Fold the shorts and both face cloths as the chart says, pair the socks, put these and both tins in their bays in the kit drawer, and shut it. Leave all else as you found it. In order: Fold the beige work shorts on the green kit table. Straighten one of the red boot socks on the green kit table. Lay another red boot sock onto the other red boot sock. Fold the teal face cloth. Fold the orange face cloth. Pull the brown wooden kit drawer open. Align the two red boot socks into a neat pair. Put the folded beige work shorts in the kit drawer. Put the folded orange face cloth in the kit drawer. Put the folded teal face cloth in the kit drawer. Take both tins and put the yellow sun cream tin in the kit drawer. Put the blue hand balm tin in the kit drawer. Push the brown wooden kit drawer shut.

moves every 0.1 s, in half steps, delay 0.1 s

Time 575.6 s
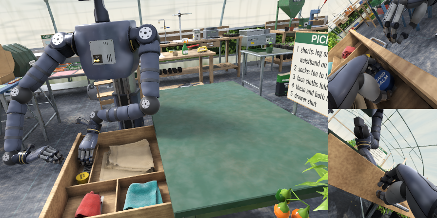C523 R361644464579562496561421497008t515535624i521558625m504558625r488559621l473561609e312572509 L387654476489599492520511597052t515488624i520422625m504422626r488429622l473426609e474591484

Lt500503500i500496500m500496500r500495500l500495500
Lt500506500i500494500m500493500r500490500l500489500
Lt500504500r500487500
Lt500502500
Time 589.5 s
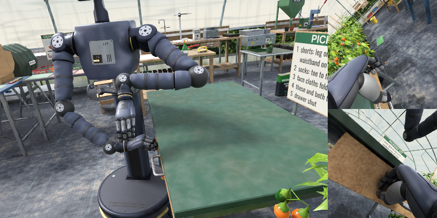C523 R472650487579561504561421503008t515535624i521558626m504558625r488559621l473561609e362594506 L449604443501600493496507600064t515493624i521414625m504413626r488413622l473411609e529560475

Ri500504500
hold
hold
hold
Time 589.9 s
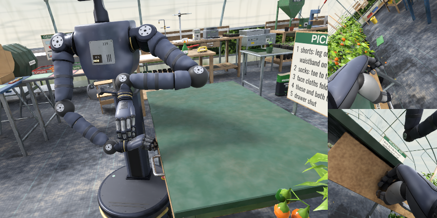C523 R473650487579561504561421502008t515535624i521558625m504557625r488559621l473561609e363594506 L448604443501600493496507600064t515493624i521414625m504413626r488413622l473411609e529560475

R513500504499498502500m499507503
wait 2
Ri501503502
Rm500508503
hold
Rt500498500i501506501m500510502r500501500l500501500
R508500502t500490500i500516500m500517501r500510500l500509500
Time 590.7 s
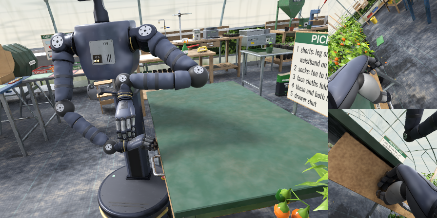C523 R473650487579561504561421503008t515535624i521558626m504558626r488559621l473561609e363594506 L448604443501600493496507600064t515493624i521414625m504413626r488413622l473411609e529560475

R499500502t500482500i501524500m500526501r500513500l498518500
R487496500t500476500i501534498m501539498r500518501l499523500
R479492498t500478500i500539496m501537498r500521501l499520499e478492491
R470494498i499534495m501533495r500517500l501512499e471492490
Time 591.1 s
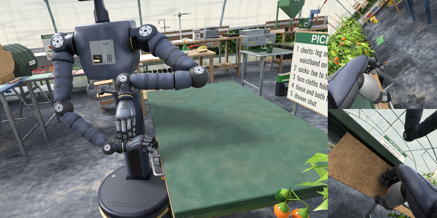C523 R470651486578562504562421503043t515518624i522575625m504577625r488573622l471579610e360594506 L449604443501600493496507600064t515493624i521414625m504413626r488413622l473411609e529560475

R462496496i499524495m500521496 L502500501
R453500492i499508498m499498501
R446500491i500487504m499486504l501500500
R444500492i500482505m499484504
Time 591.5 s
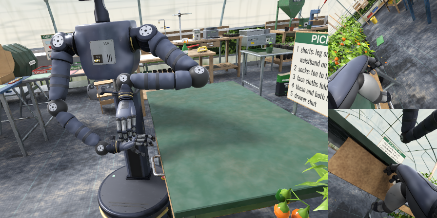C523 R462650485579562505562421503089t515504624i521609620m505608621r488590622l472591609e353592505 L449604443500600493496507600064t515493624i521414625m504413626r488413622l473411609e529560476

R445500493i500485504m500489502
R448500492
R453500495i500497501m500497500
R460500495
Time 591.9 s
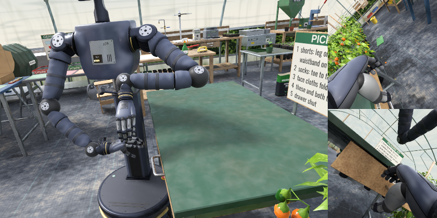C523 R450650484579562505562421503072t515504624i521591625m504591626r488590622l473591609e344590505 L449604443501600493496507600064t515493624i521414625m504413626r488413622l473411609e529560476

R465500494
R471500495
R479500498
R487500500
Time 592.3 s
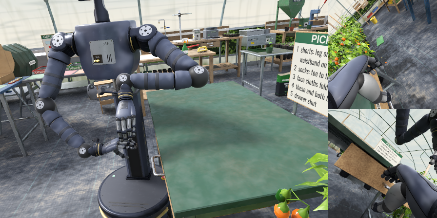C523 R442650482579562505562421503070t515504624i521589626m504590625r488590622l473591609e338588506 L449604443501600493496507600064t515493624i521414625m504413626r488413622l473411609e529560475

R492500498
R495500497
hold
hold
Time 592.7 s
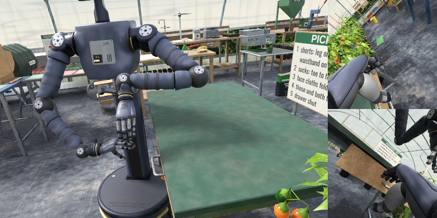C523 R439650482579562505562421503070t515504624i521589626m504590625r488590622l473591609e337588506 L449604443501600493496507600064t515493624i521414625m504413626r488413622l473411609e529560475

hold
hold
hold
hold
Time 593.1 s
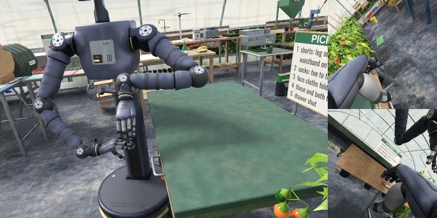C523 R439650482579562505562421503070t515504624i521589626m504590625r488590622l473591609e337588506 L449604443501600493496507600064t515493624i521414625m504413626r488413622l473411609e529560475

hold
hold
hold
hold
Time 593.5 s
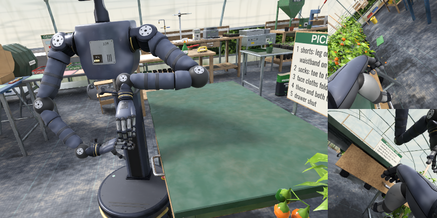C523 R439650482579562505562421503070t515504624i521589626m504590625r488590622l473591609e337588506 L449604443501600493496507600064t515493624i521414625m504413626r488413622l473411609e529560475

done
